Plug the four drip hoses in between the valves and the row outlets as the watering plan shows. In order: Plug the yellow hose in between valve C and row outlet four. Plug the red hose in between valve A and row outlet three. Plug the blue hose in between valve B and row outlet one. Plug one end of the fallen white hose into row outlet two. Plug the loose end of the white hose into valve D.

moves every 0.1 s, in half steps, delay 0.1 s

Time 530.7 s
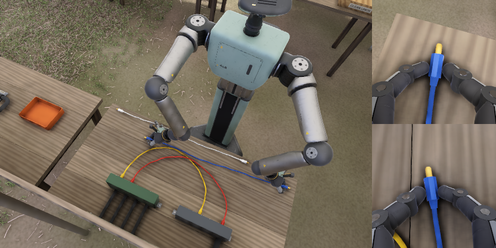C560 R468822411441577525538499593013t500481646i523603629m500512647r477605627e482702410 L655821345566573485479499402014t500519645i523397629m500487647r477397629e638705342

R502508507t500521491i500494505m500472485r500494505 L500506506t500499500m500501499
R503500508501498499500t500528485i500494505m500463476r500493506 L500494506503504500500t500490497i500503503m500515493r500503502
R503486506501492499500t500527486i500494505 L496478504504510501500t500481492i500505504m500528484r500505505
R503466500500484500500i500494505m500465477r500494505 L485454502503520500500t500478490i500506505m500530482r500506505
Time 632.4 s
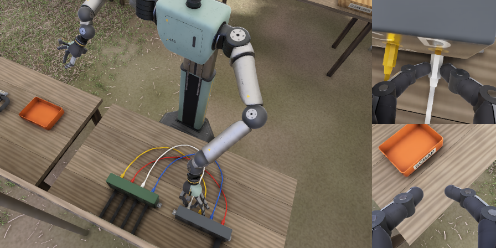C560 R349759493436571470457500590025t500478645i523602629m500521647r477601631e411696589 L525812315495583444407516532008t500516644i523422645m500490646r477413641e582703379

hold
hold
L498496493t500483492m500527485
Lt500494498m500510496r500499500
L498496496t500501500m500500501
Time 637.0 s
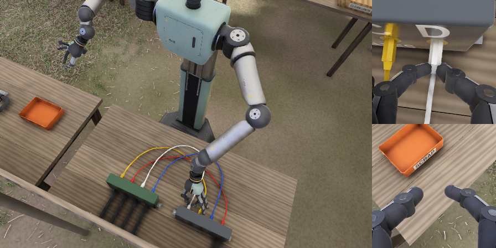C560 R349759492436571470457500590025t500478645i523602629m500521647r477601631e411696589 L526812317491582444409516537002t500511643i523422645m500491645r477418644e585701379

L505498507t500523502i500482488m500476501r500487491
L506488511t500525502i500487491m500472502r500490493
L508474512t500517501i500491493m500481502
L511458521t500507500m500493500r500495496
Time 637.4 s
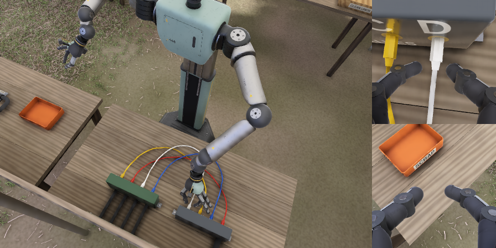C560 R349759492436571470457500590025t500478645i523602629m500521647r477601631e411696589 L527811318491582444409516538037t500528645i523402633m500473646r477405635e586700379

L515442531m500499500
L520428540m500501500r500496496
L522418547i500498498r500496496
L523414551
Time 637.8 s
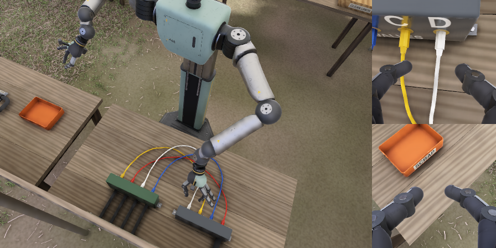C560 R349759492436571470457500590025t500478645i523602629m500521647r477601631e411696589 L529799325491582444409516538051t500535645i523399631m500466646r477400632e595694381

L523418551r500497498
L520432543
L517450532r500496497
L512468522
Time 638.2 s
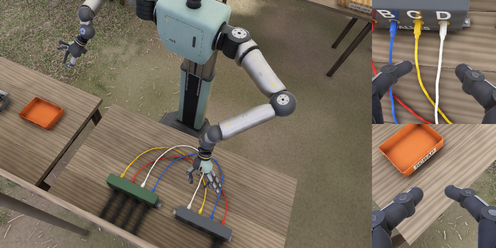C560 R349759493436571470457500590025t500478645i523602629m500521647r477601631e411696589 L534782335491582444409516538050t500535645i523399631m500467646r477400631e606686385

L506480514r500499499
L505490507
L503496503
Lr500498498
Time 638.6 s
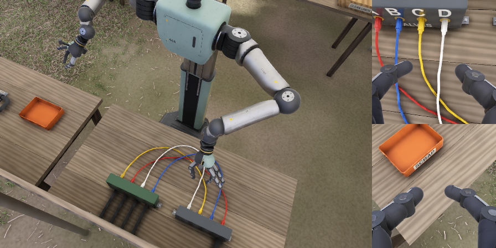C560 R349759492436571470457500590025t500478645i523602629m500521647r477601631e411696589 L535777338491582444409516538050t500535645i523399631m500467646r477399631e609685386

hold
hold
hold
hold
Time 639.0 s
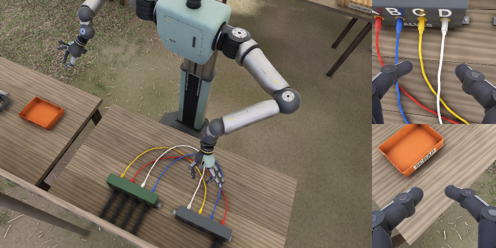C560 R349759492436571470457500590025t500478645i523602629m500521647r477601631e411696589 L535777338491582444409516538050t500535645i523399631m500467646r477399631e609685386

hold
hold
hold
hold
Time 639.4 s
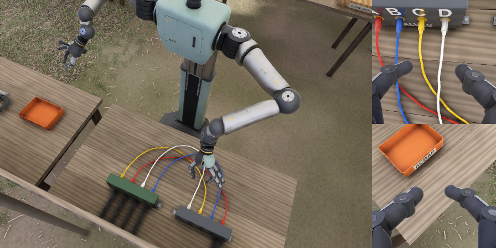C560 R349759492436571470457500590025t500478645i523602629m500521647r477601631e411696589 L535777338491582444409516538050t500535645i523399631m500467646r477399631e609685386

done
